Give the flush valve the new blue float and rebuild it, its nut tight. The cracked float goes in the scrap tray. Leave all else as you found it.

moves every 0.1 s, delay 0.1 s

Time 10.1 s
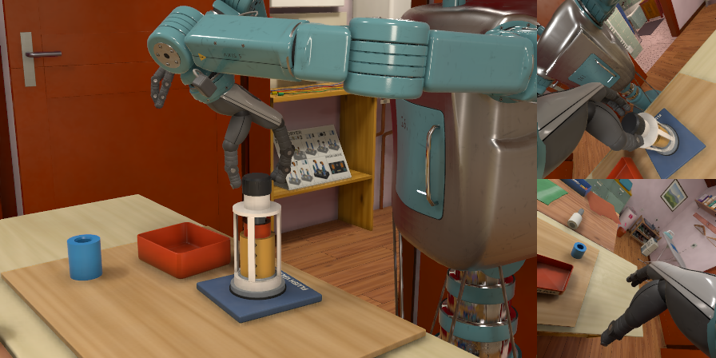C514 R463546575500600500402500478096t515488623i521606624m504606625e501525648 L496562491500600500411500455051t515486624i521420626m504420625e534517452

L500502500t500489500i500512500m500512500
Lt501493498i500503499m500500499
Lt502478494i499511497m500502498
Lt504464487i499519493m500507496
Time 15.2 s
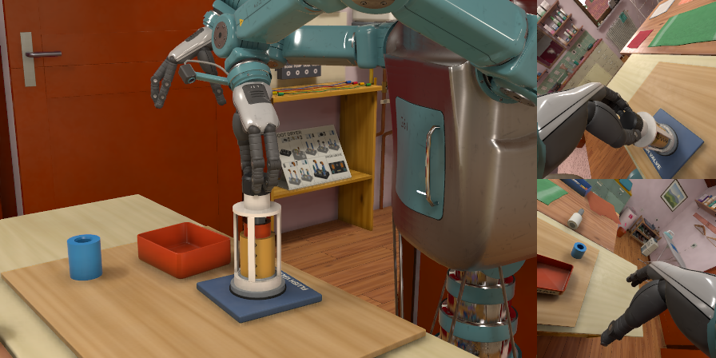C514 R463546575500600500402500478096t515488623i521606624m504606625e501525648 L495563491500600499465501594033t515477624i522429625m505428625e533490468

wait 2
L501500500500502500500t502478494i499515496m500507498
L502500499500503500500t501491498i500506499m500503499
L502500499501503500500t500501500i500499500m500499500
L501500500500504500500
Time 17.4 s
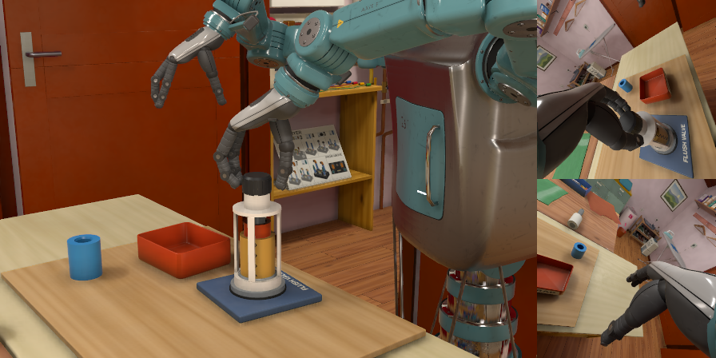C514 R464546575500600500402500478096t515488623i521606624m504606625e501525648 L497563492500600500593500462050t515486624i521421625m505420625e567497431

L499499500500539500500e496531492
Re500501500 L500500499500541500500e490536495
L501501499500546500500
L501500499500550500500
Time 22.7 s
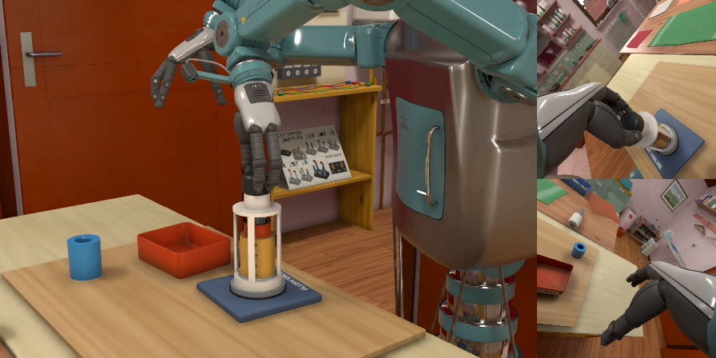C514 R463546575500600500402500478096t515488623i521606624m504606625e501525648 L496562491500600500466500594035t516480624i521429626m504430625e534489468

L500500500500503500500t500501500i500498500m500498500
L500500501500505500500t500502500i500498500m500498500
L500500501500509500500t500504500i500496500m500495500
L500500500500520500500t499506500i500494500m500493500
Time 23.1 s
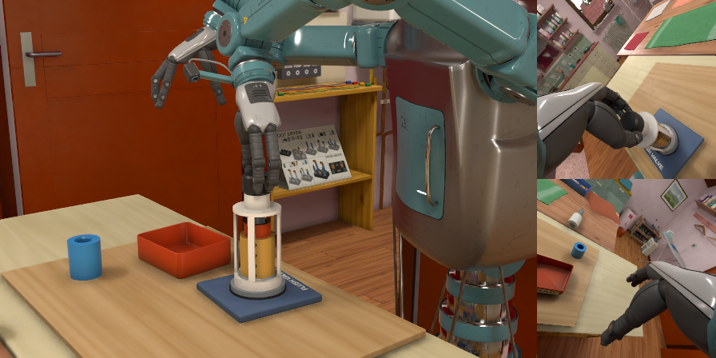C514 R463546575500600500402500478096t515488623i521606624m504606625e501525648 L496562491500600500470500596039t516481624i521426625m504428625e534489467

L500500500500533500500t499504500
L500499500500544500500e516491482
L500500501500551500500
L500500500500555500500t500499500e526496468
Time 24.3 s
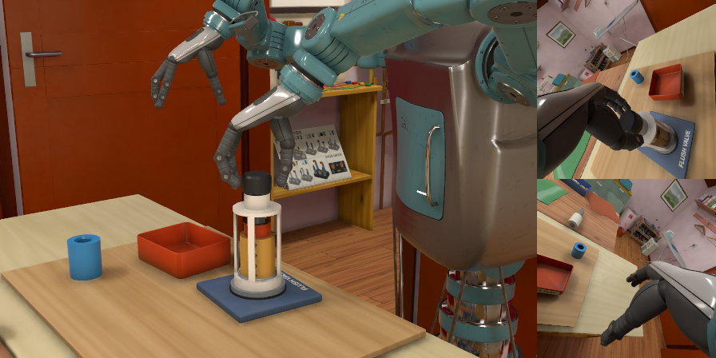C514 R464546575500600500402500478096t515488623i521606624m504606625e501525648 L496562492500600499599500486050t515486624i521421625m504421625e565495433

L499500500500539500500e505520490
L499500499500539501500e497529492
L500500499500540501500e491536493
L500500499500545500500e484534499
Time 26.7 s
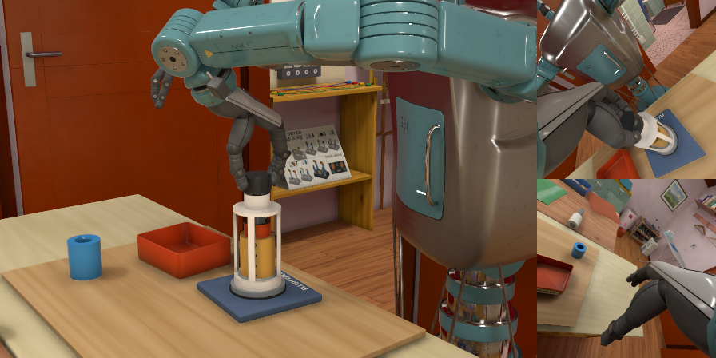C514 R463546575500600500402500478096t515488623i521606624m504606625e501525648 L496562491500600499433499426033t514478624i521430625m504430625e542508445

L500500500501442501500t505464487i499524492e543493465
L500500500501442500500t504467489i499522493m501514496
L500500500501443500500t504471491i498519494m500512496e542488477
L500500500501447500500t504474492i498517495m500511496
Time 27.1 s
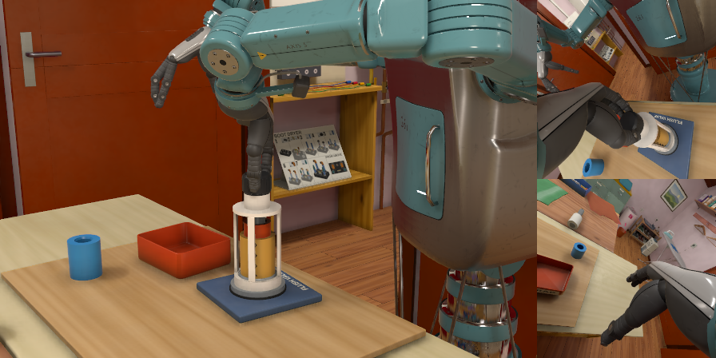C514 R464546575500600500402500478096t515488623i521606624m504606625e501525648 L496562491500600499499499400033t514478624i523431625m505429625e555505435

L501500500500452501500t504477494i498515496m500510497e529478493
L500500500500457501500t503479495i499514496e521469502
L501500500500463500500t503480495m500509497e513462511
L501500500500467500500e507465514
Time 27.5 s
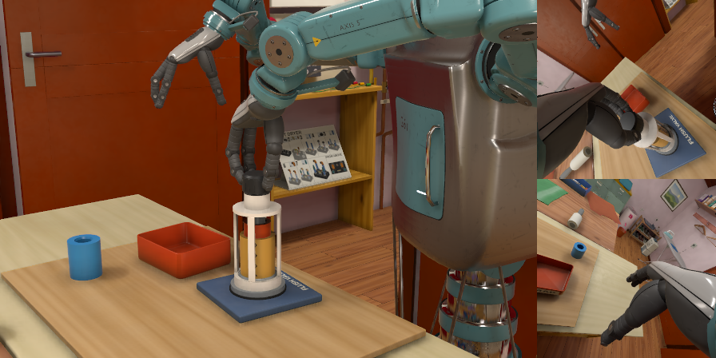C514 R463546575500600500402500478096t515488623i521606624m504606625e501525648 L496562492500600500564500423034t515478624i522430625m504429625e567496432

L501500500500469500500t503477494i498516496m500510497e503476512
L502500500500467500500t503474493i498517495m500511497e499491506
L501501500499465500500t503472492i499519494e494502501
L501500500499463500500i499520494m501512496e488509500
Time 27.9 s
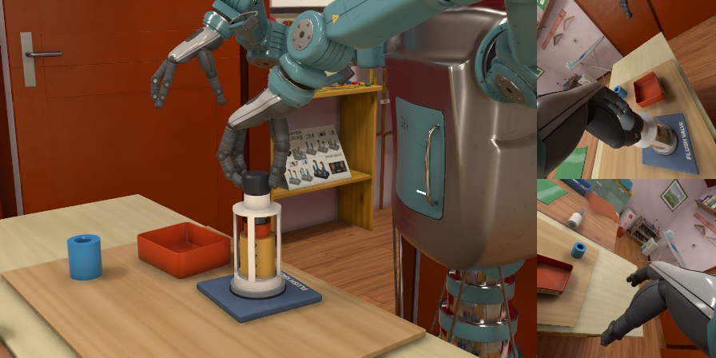C514 R463546575500600500402500478096t515488623i521606624m504606625e501525648 L496562492501600500594499466033t515478624i521430625m503429625e567487436

L500500500500458500500t503473492e479513503
L500500500500450500500t503474492i499519494
L500500500499445501500
L500500500499443500500
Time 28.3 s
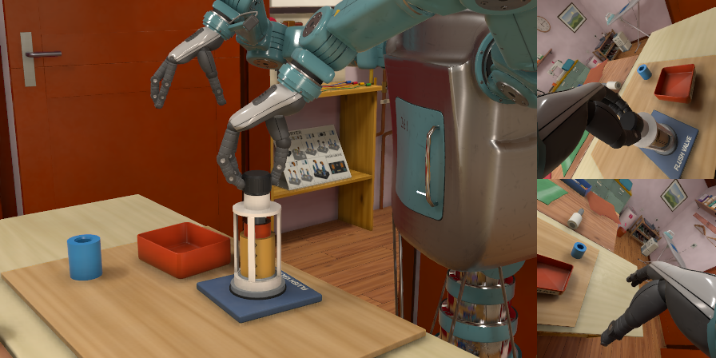C514 R463546575500600500402500478096t515488623i521606624m504606625e501525648 L496562492501600501596499529033t515478624i521430625m504429625e556488443

L500500500499442500500
L501500499499442500500e464493545
L501500500499442500500
L501500500499442500500t502474493i499518495m500511497e475499538
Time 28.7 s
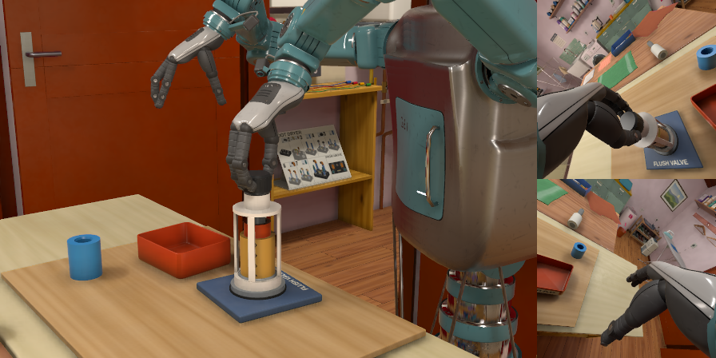C514 R463546575500600500402500478096t515488623i521606624m504606625e501525648 L496562491500600501543499590033t515478624i522430625m504430625e541485459

L501500500499447500500
L501500500499454500500
L501500500500468500500t502475493i499517495
L500500500500485500500t501476493m501510496
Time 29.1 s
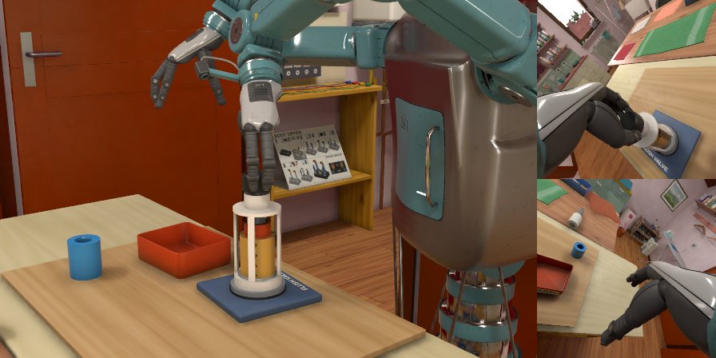C514 R463546575500600500402500478096t515488623i521606624m504606625e501525648 L496562491500600500479500598033t515478624i522430625m504430625e535487468

L500500500500496500500t501477494i498516496m501510497
hold
hold
L501500501500502500500t501488498i500508498m500505499
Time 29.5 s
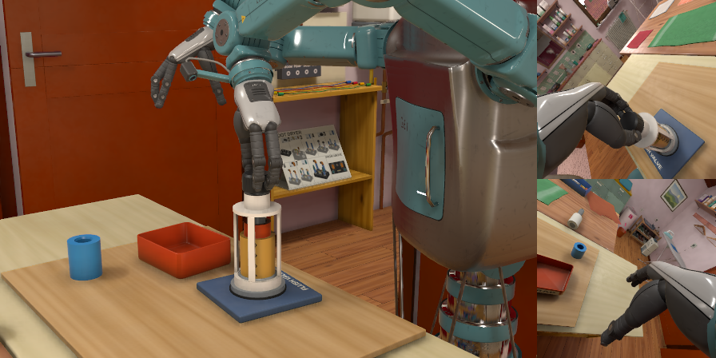C514 R463546575500600500402500478096t515488623i521606624m504606625e501525648 L496562491500600500465500594034t515479624i521430625m504430625e534488469

Lt500499500i501500500m500501500
L500500501500503500500t500501500i501499500m500499500
L500500500500504500500t499501500i500499500m500498500e501497501
L500500500500506500500t499502500i500499500m500498500e501497501
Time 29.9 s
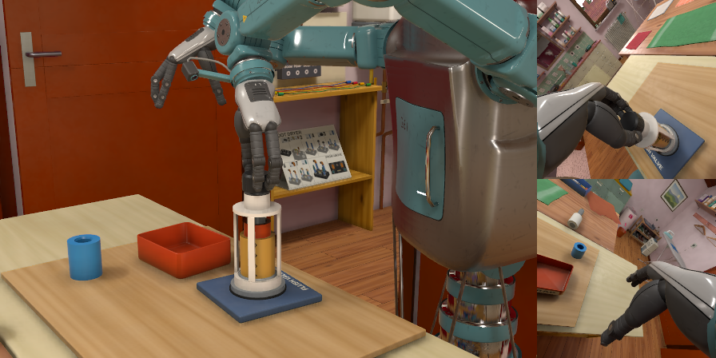C514 R463546575500600500402500478096t515488623i521606624m504606625e501525648 L496562491500600500468500595037t516480625i522428626m504428626e535487469

L500500500500510500500t499502500i500498500m500497500
L500500500500522500500t499507500i500492500m500493500
L500500500500535500500t500505500
L500500501500546500500t500503500i499496500e517491480
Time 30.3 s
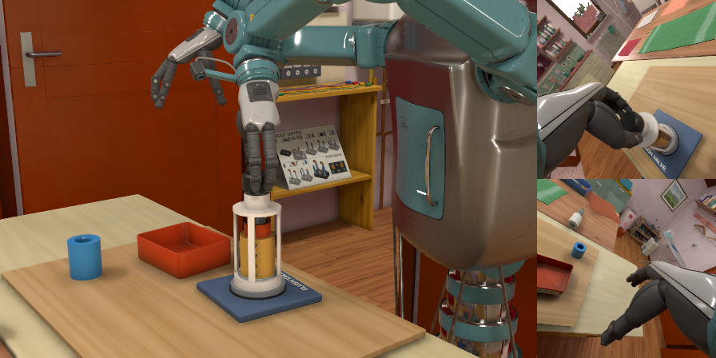C514 R463546575500600500402500478096t515488623i521606624m504606625e501525648 L496562491500600500485500599043t515483625i522425626m504425626e536486467

L500500501500552500500
L500500500500555500500e527496467
L501500500500556500500
L501500500500556500500t500499500
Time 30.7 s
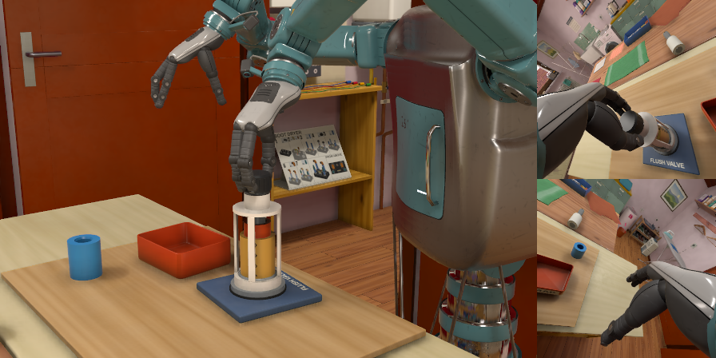C514 R464546575500600500402500478096t515488623i521606624m504606625e501525648 L496562491500600500553500585051t515486625i521421626m504421626e544484457

L501500500500556500500e538516456
L501500500500556499500e539527455
L501500500500555500500
L500500499501550500500
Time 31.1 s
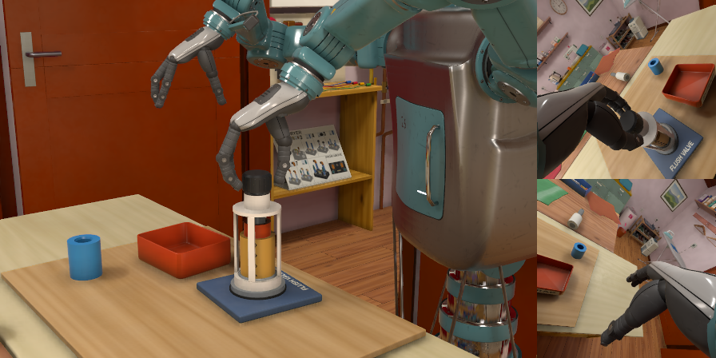C514 R464546575500600500402500478096t515488623i521606624m504606625e501525648 L496562492500600499598500519050t515486625i521421626m504420626e559490439

L500500499501544500500
L499500499500541500500
L499500499500541500500e501524492
L499500499500541500500e495533492
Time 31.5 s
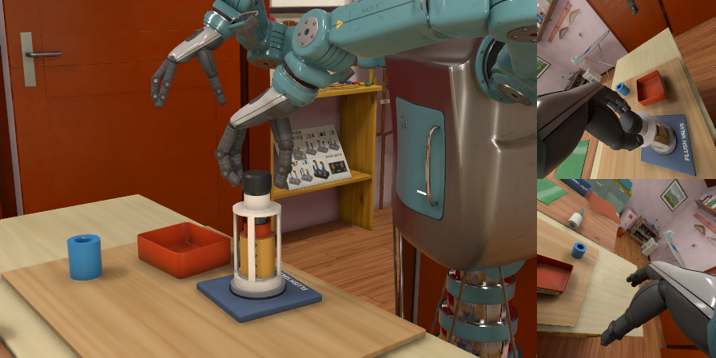C514 R464546575500600500402500478096t515488623i521606624m504606625e501525648 L497562492500600500589500455050t515486625i521421626m504420626e568499430

Re500500500 L500501499500543500500e488537496
L501500499500547500500
L501500500500551500500
L500500500500554500500
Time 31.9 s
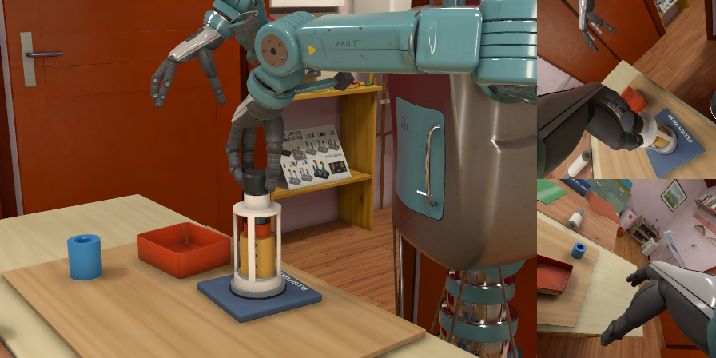C514 R464546575500600500402500478096t515488623i521606624m504606625e501525648 L497562491500600500546500411050t515486625i521421626m504420626e564512429

L499501500500556500500
L500500500500557500500
L500500500500557500500e460501533
L499500500499556501500e461493537
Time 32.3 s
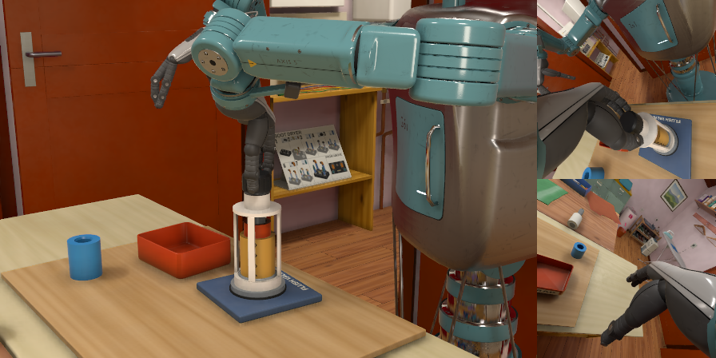C514 R463546575500600500402500478096t515488623i521606624m504606625e501525648 L497562491500600500470501405050t515486625i521421626m504420626e548517437

L499500500499556501500t500498500i500501500m500501500
L499500500498557501500t501493499i500505499m500503499e472488537
L499501499498552500500t500498500i500502500m500502500e479480534
L499499499498542500500m500501500e487476527
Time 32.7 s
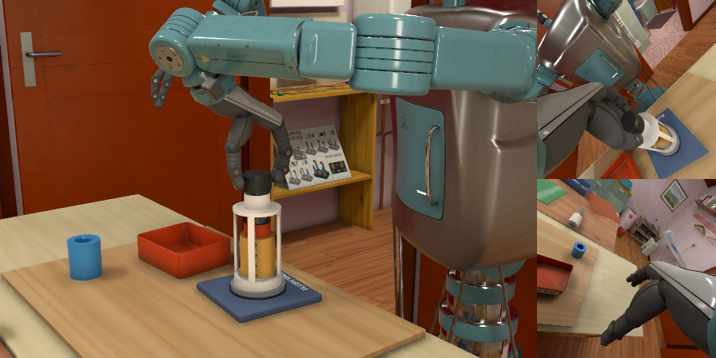C514 R463546575500600500402500478096t515488623i521606624m504606625e501525648 L496562491500600501406500465044t515482624i521424625m504422625e532512456

L500499499499528500500t499497500i500504500m500504500e494481517
Lt500496500i500506500m500506500
L500500499499498501500t500495500i500506500
L500500500500485501500t500501500i500505500m500505500
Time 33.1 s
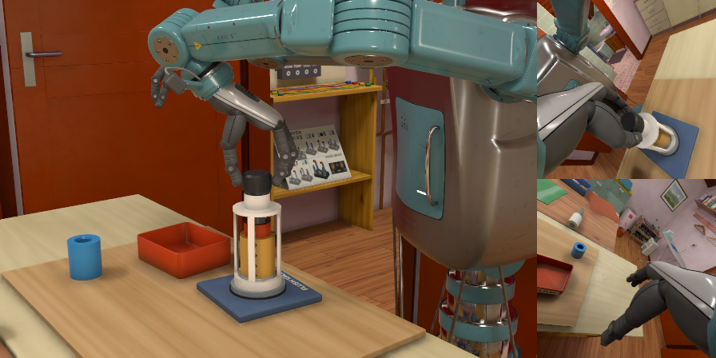C514 R463546575500600500402500478096t515488623i521606624m504606625e501525648 L496562491500600500400500497039t515481624i521427625m504426626e531507460

L500500500500472500500t501496499m500501499e508501487
L500501500500457500500t502480496i499513497m500506498
L500500500500447500500t504465489i499521493m500510496e523499469
L501500500500443500500t505461486i499526491m500512496
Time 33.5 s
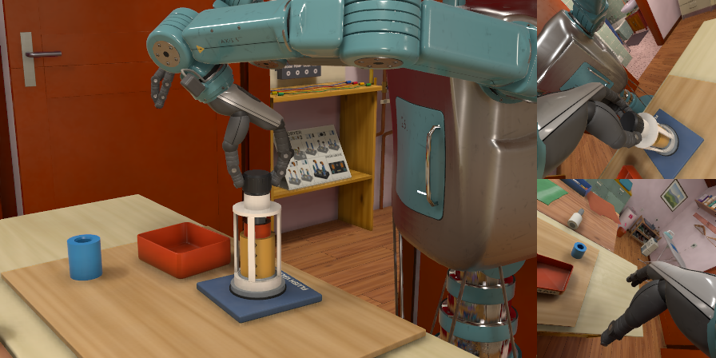C514 R464546575500600500402500478096t515488623i521606624m504606625e501525648 L496562491500600499408500461035t515480624i521429626m504429625e534508455

L501500500500442500500t505461485i499527490m501513495e536495463
L501500500501442500500t505463486i499526491m501512496
Re500500499 L501500500501443501500t505466488i499524492m501511497e543492468
L501500500500443501500t504469490i500521493m501510497
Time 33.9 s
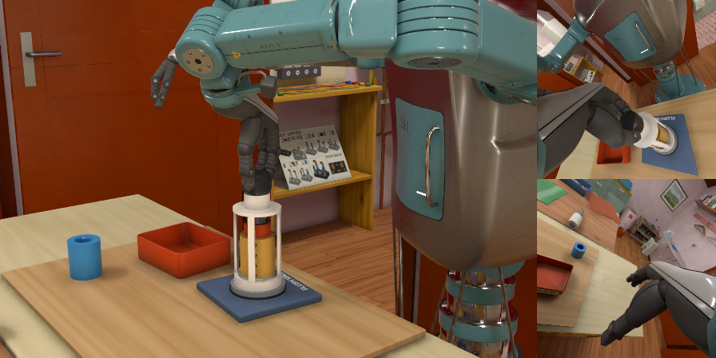C514 R463546575500600500402500478096t515488623i521606624m504606625e501525648 L496562491500600500477500403033t514478624i521429626m504430625e552505437

L500500500500444500500t504473492i500519494m500509497e541485480
L500500500501448500500t504477494i500517496m500508498
L500500500500452501500t504479495i499515496m500507498e526472498
L501500501500459501500t503480495
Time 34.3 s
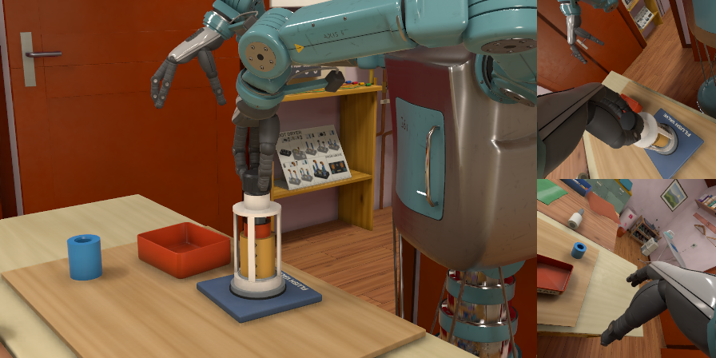C514 R463546575500600500402500478096t515488623i521606624m504606625e501526648 L496562491501600500551500414033t515478624i522429626m504430625e566497432

L501500501500465501500t502481495i499515496m501506498e510460515
L501500500500469500500t503479495i499516496m501507498e505464517
L501500500499469500500t504476493i499518495m500508498e501476514
L501500500499467499500t504473492i499519494m500509497e497493506
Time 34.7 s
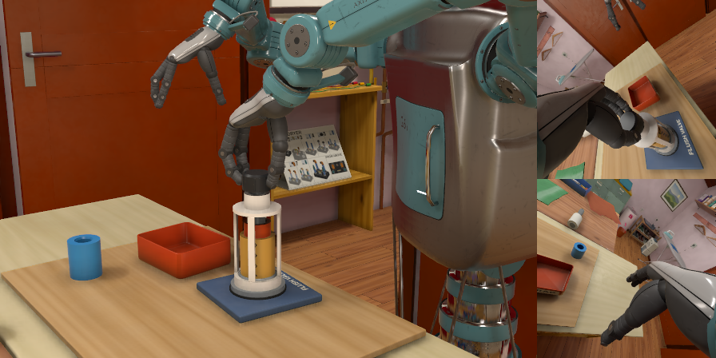C514 R463546575500600500402500478096t515488623i521606624m504606625e501525648 L496562492500600500584500445034t514478624i522429626m504429625e568486436

L501500500499465500500e492504501
L500500500499463501500t505473492i499520494m501510497e485512499
L500500500499456501500e474516504
L500500500500448500500e464508517
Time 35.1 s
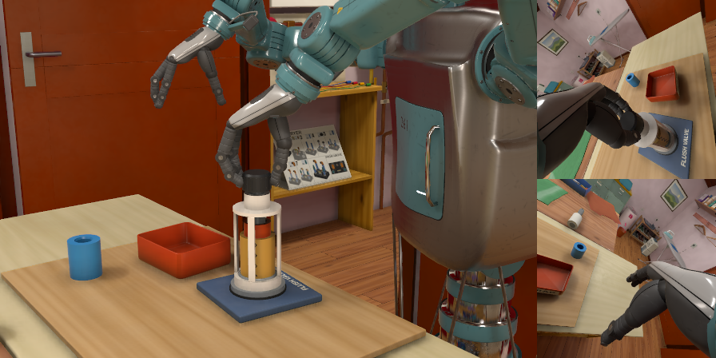C514 R463546575500600500402500478096t515488623i521606624m504606625e501525648 L496562492500600500600500492033t514478624i522429625m504430625e565487438

L500499500500444500500
L500499500499443500500
L500498500498442500500e461489546
L500498500499442500500
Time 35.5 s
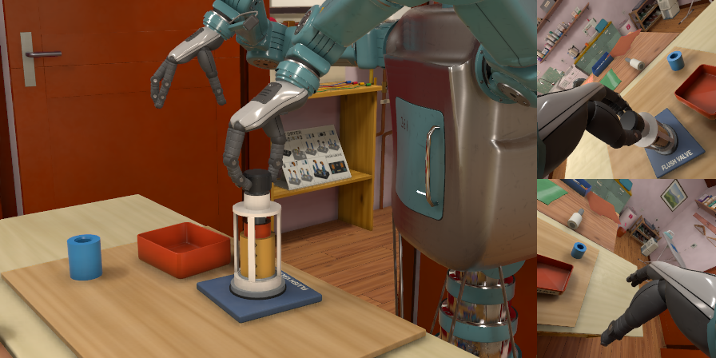C514 R463546575500600500402500478096t515488623i521606624m504606625e501525647 L496561491500600501577499564033t515478624i522429625m504430625e550487448

L500498500499442500500e472496541
L500497500499443500500t503474493m500508498e477498537
L500497500499449500500
L500498500499459500500i498518495
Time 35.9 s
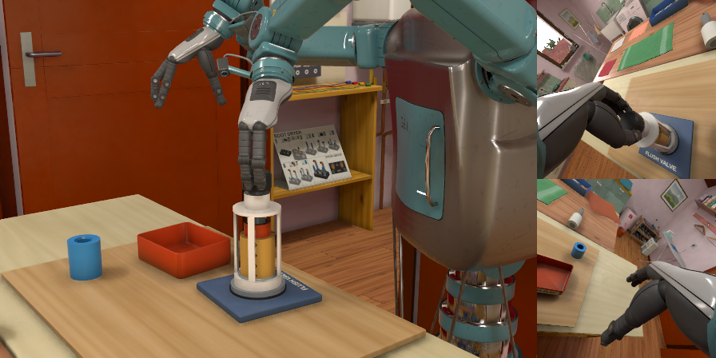C514 R463546575500600500402500478096t515488623i521606624m504606625e501525648 L496561491500600500505500600033t516478624i522429625m504430625e538485464

L500500499500475500500t502475493m500507498
L500499500500490500500t502476493
hold
L500500500
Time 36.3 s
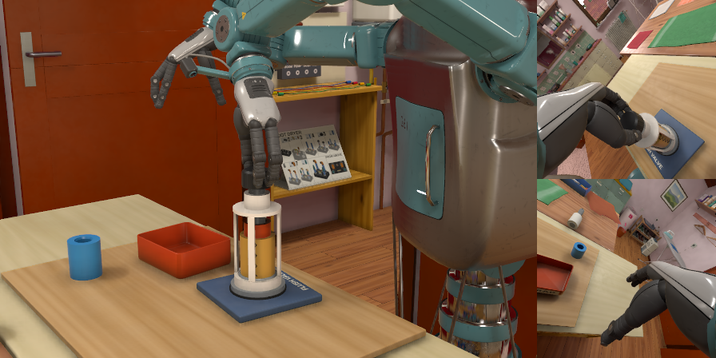C514 R463546575500600500402500478096t515488623i521606624m504606625e501525648 L496560491500600500465500594033t516478624i521429625m504430625e535487469

hold
hold
L500493499500501500500
L498487495
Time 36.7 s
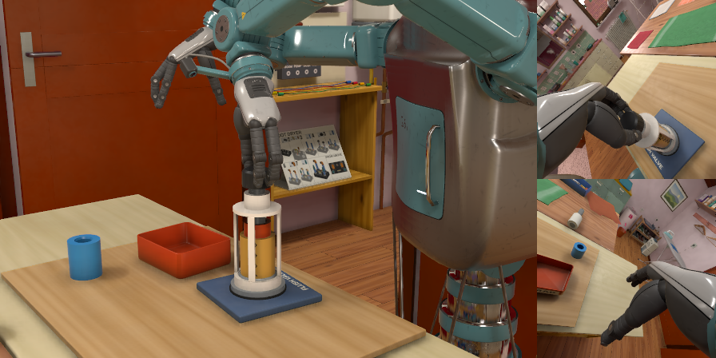C514 R463546575500600500402500478096t515488623i521606624m504606625e501525648 L496560491500600500465500594033t516478624i521429625m504430625e535487469

L493487481500502500500
L488492467500503500500
L485505458500504500500e509503481
L484517457500504500500
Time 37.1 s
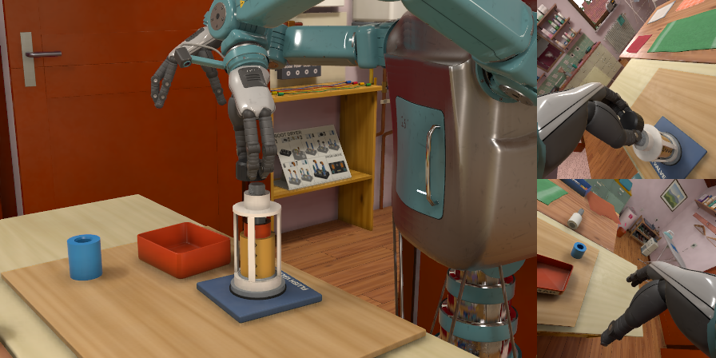C514 R463546575500600500402500478096t515488623i521606624m504606625e501525648 L493556484500600500468500595033t516478624i521429625m504430625e537486465

L485528460500505500500
L487534463499505500500
L488539466499504501500t501475493
L489541469500504501500e497533482
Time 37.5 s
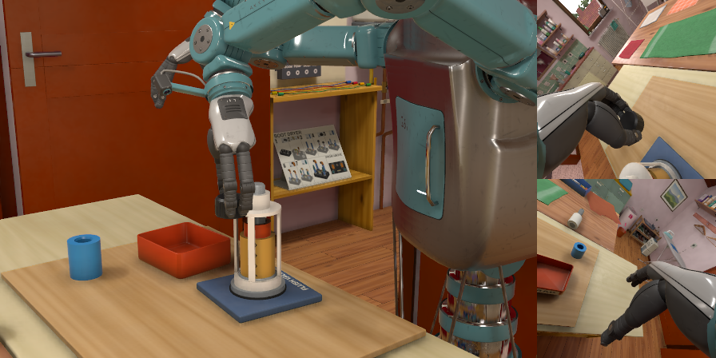C514 R463546575500600500402500478096t515488623i521606624m504606625e501525648 L487566467501600500474500597033t516478624i521429625m504430625e538492457

L490543472500504501500e498540481
L491545473500504501500e499541483
L491546476500505501500e498538489
L492545480500505500500e498537493
